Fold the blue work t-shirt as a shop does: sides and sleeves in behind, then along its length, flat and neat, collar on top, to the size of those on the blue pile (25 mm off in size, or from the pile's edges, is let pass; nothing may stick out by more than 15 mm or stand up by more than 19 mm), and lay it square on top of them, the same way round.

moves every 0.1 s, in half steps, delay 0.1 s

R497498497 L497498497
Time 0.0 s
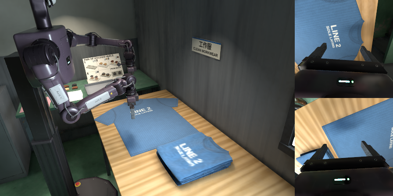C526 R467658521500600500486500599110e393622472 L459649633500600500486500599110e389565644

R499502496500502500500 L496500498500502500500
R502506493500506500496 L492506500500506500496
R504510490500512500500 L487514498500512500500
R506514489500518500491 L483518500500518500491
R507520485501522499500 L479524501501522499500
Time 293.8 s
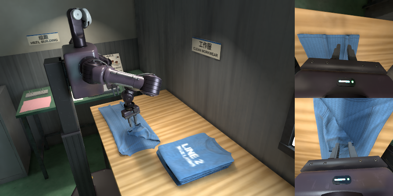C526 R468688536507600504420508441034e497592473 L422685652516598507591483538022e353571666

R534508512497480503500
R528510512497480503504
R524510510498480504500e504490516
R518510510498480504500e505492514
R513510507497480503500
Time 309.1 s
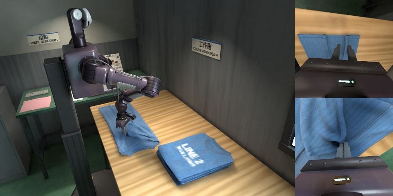C526 R448706536500600500461500408002e497602490 L422685652516598507591483538022e353571666

hold
R499494499
R499490501
R498484504e504488513
R500478506
R500474506
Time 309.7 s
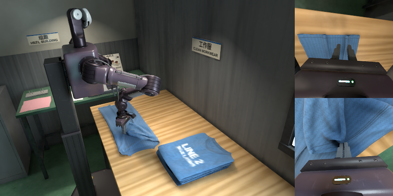C526 R448703537500600500461500408002e498600492 L422685652516598507591483538022e353571666

R498474504499500499500
R500476503
R500476503
R500474503
R500474503
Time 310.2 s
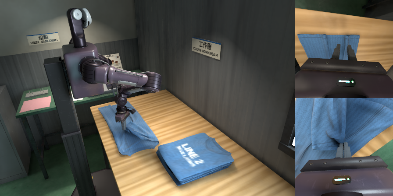C526 R449695539500600500461500408002e499597494 L422685652516598507591483538022e353571666

R500474500
R500476500
R500482500
R500486500
hold
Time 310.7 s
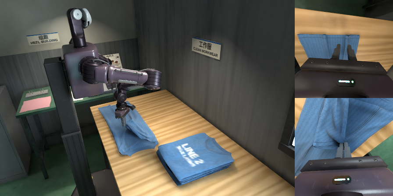C526 R449690540500600500461500408002e500594494 L422685652516598507591483538022e353571666

hold
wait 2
R503496497
R509490497
R516486496
R521482493
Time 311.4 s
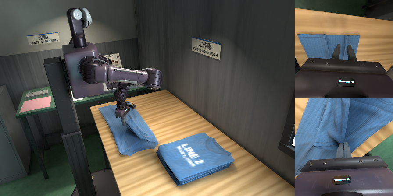C526 R451688540500600500461500408002e500592492 L422685652516598507591483538022e353571666

R526480495
R528480498501500501500
R530480499
R530482499
R531484501
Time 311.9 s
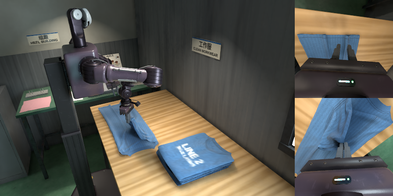C526 R459683539500600500461500408002e500586485 L422685652516598507591483538022e353571666

R531484504e500480486
R531486504e500480489
R532488505e500484489
R532488505e502484487
R532488505
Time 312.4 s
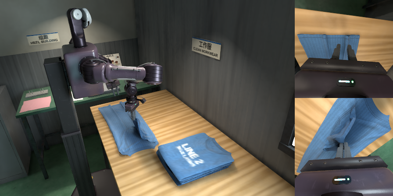C526 R468679541499600500461500408002e500581481 L422685652516598507591483539022e353571666

R532488505
R527492505
R521494505
R514496503
R508498500501500499500
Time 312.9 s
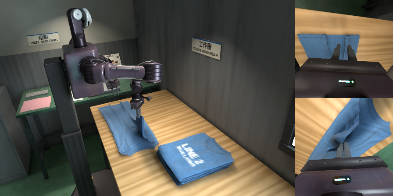C526 R475677543499600500461500408002e500579480 L422685652516598507591483538022e353571666

hold
hold
hold
R503494500
R507490502
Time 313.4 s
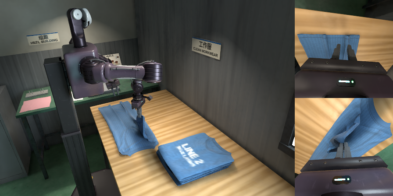C526 R476677543500600501461501408002e500579479 L422685652516598507591483538022e353571666

R513484505
R517480509
R522478512
R525480512
R527482513499500499500
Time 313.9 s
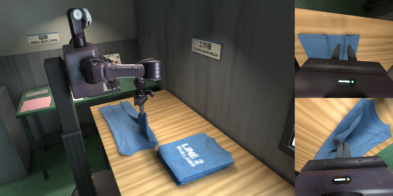C526 R482672546500600501461500408002e500576480 L422685652516598507591483539022e353571666

R527486513e502472517
R527490513e501466521
R527492513500500500500e501480513
R528494512e501494510
R529496513e501496513
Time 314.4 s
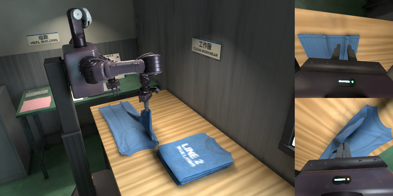C526 R490669551500600500461500408002e500571484 L422685652516598507591483539022e353571666

R531498515
R531498515
R528498512
R525498512
R520498509
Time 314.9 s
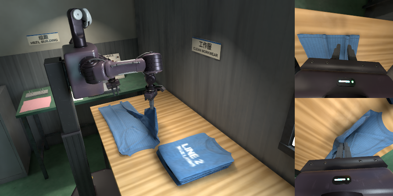C526 R498669555500600500461500408002e500570488 L422685652516598507591483538022e353571666

R513498505
R506498500
hold
hold
hold
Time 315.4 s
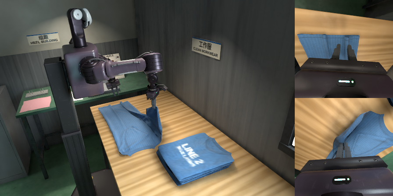C526 R500669556500600500461500408002e501570488 L422685652516598507591483538022e353571666

hold
hold
R496500496
R490500493
R485500490
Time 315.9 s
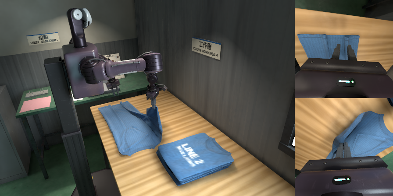C526 R499669556500600500461500408002e501571488 L422685652516598507591483539022e353571666

R482500490
R476500490
R473502487
R472504485
R468504484
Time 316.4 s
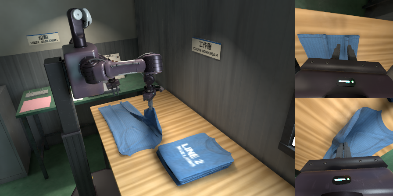C526 R493669553500600500461500408002e500571486 L422685652516598507591483538022e353571666

R465504484
R465506484
R464510482e500502500
R464512482
R464512485
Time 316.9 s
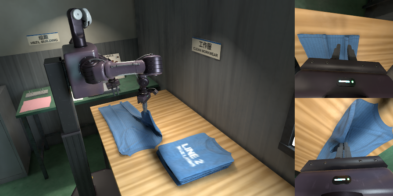C526 R484672549500600500461500408002e500572484 L422685652516598507591483538022e353571666

R465514484
R466516485
R466518485
R466518485
R469520485
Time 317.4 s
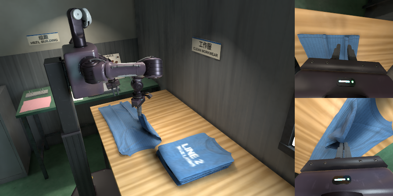C526 R474677546500600500461500408002e501576485 L422685652516598507591483539022e353571666

R471522487
R471522487
R472524485
R473526487
R475528488e503516509
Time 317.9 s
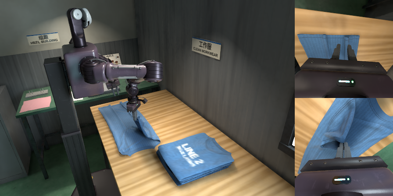C526 R467683543500600500461500408002e501581486 L422685652516598507591483538022e353571666

R476530490e501518510
R476530487e500522506
R478530488e500522506
R479530490
R480530491
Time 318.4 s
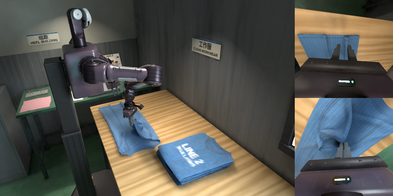C526 R461692540500600500461500408002e500588489 L422685652516598507591483538022e353571666

R480532491
R483530491
R485526493
R487524493
R490522493
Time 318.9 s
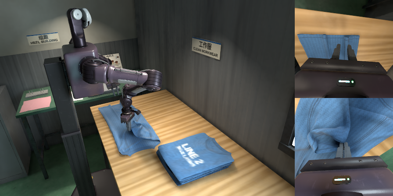C526 R456700538500600500461500408002e499594490 L422685652516598507591483538022e353571666

R490518496
R494512497
R496510496
hold
hold
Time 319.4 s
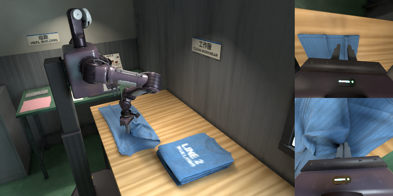C526 R455704538500600500461500408002e499597491 L422685652516598507591483538022e353571666

hold
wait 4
R497500494501500501514
R495500491501500501519
R495498489
R496498487
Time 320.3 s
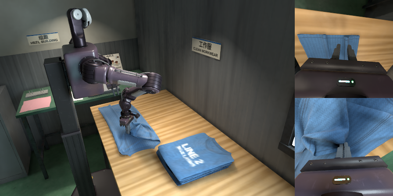C526 R454704537500600500461500408002e499597489 L422685652516598507591483538022e353571666

R497500491
hold
R497494497
R497488497
R499480496500502500500
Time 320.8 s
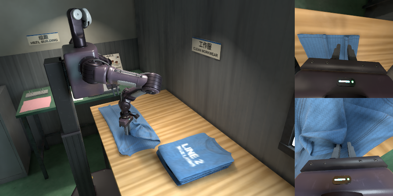C526 R454703536500600500461500408021e499596488 L422685652516598507591483538022e353571666

R497474494e503482503
R497468494501504499500
R497466494500504500504
R499464493500508500500
R502464493500514500500
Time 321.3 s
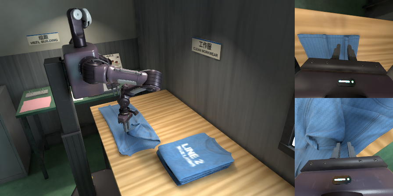C526 R453695535500600500458500409021e500591486 L422685652516598507591483538022e353571666

R504466496500518500500
R506466494500520500500
R509466495500522500500
R513466496500522500500
R514466497500522500500
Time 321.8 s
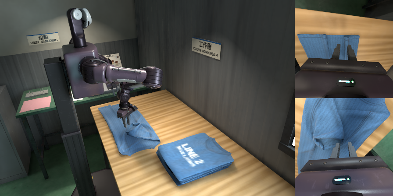C526 R455686534500600501443500418026e500587483 L422685652516598507591483538022e353571666

R516468496500520500506
R518468496500520500500
R523468498500522500504e498474480
R524468499500522500500e499472482
R526470498500520500505e496474482
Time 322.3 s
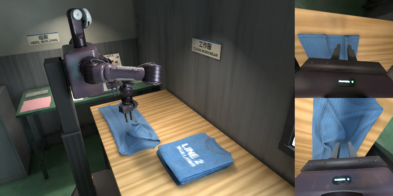C526 R461676534500600501426500433027e499579477 L422685652516598507591483538022e353571666

R524474499500518500500
R521478499500516500500
R517484498500512500500
R511490497500508500500
R504494499
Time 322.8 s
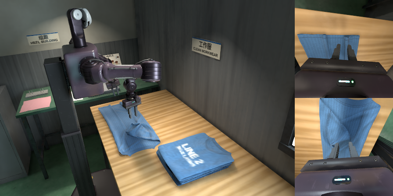C526 R467670534500600501417500444031e498575472 L422685652516598507591483538022e353571666

hold
hold
hold
R501504499500498500504
R506510503500494500503
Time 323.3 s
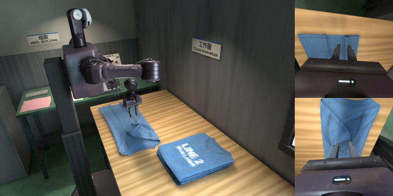C526 R468670534500600500417500445031e498575473 L422685652516598507591483538022e353571666

R510518507500492500500
R513522510500490500506
R514528512500486500500
R515532513500484500506
R515534513501482499500
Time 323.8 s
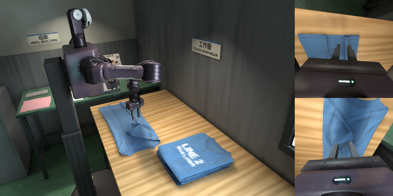C526 R472677538500600500424499436040e499579476 L422685652516598507591483538022e353571666

R514532512501482499503
R511532512500482500500
R508532511500482500503
R505532511501484499500
R504530510501484499500
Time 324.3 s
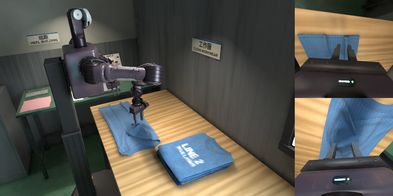C526 R475687542500600500436500423046e500583481 L422685652516598507591483538022e353571666

R501530507500484500500
R498532507500486500500e504508521
R496534507500488500500e502512523
R496534507501490499505
R494534506501492499500
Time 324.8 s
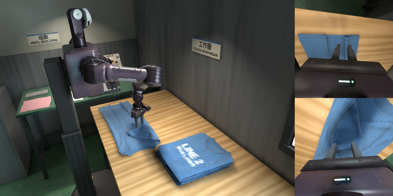C526 R475695544500600500446500416046e500587486 L422685652516598507591483538022e353571666

R493530504500492500500
R493524504500494500500
R490518504500494500505
R487510507501496501497
R484504507
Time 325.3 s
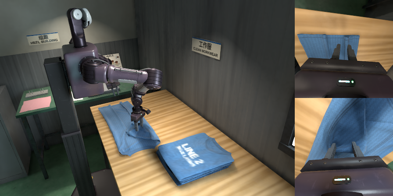C526 R473702546500600500451500413051e500592490 L422685652516598507591483538022e353571666

R483502508501500499496
R480502508
R479502507
R477502508
R477500508
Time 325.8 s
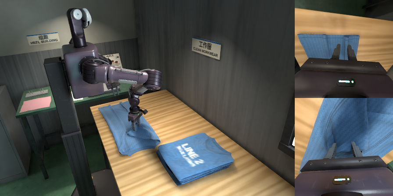C526 R467703549500600500451500413047e499595495 L422685652516598507591483538022e353571666

R480500508
R480500508500498500504
R480498508
R480498508500498500500
R480500508
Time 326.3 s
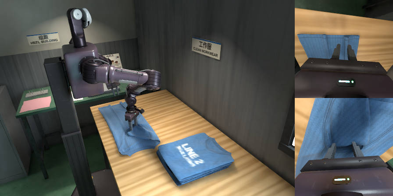C526 R462703552500600500452500412051e499596499 L422685652516598507591483539022e353571666

R479500507500498500496
R479500507e497502523
R480498508500498500497
R481498509
R480498508500498500500
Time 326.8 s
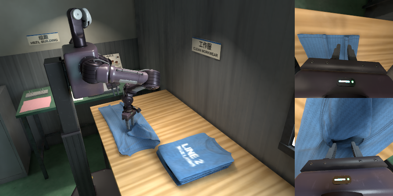C526 R456703555500600500454500411047e498598505 L422685652516598507591483538022e353571666

R481494507
R480486505
R480480505
R486474505
R494470500500504500500
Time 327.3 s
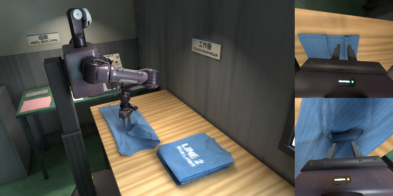C526 R451699557500600500455500411048e497598509 L422685652516598507591483538022e353571666

R499464496500506500500
R504458493500508500500
R506454489500508500500
R507452487500508500500
R509454486500510500500e509468483
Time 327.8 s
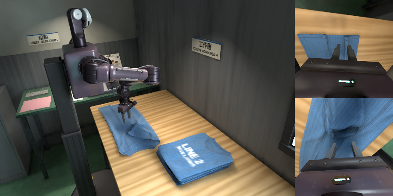C526 R453688556500600500448500414048e499592506 L422685652516598507591483538022e353571666

R509458486500512500500e509456489
R512460483500514500500e507450487
R512460480500516500500e508454479
R515462478500516500500e505454476
R518464475500516500500e502448473
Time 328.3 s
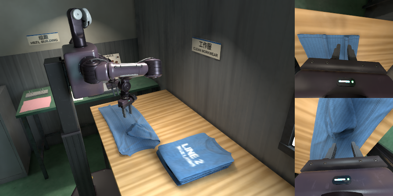C526 R456676551500600500437500422048e501579500 L422685652516598507591483538022e353571666

R519464471500516500500e501454463
R518464469500516500500
R521464467500516500500
R523466467500514500500
R520472469499512501500
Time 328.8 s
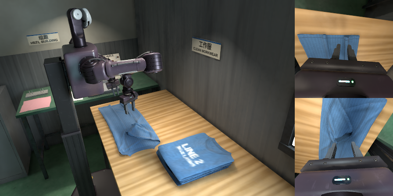C526 R462666543500600500426501433048e500570487 L422685652516598507591483538022e353571666

R516478473499512501500
R512484480500508500500
R509490486500504500500
R506494492
hold
